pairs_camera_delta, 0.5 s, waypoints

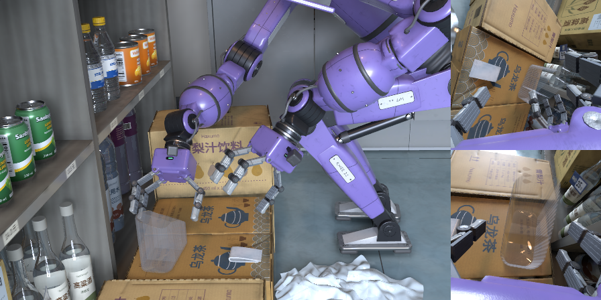R -140 159 1336, -13 91 -40, -97 -3 24, 128. L 32 109 1253, -58 82 2, -63 -44 -64, 128. Camera 916, -6 -93 -36

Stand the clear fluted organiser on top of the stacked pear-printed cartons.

R: position x=+0 y=+13 z=-3 rotation rx=+0.0 ry=+0.4 rz=+0.1 grip=-49 | L: position x=+0 y=+0 z=+0 rotation rx=+0.0 ry=+0.0 rz=+0.0
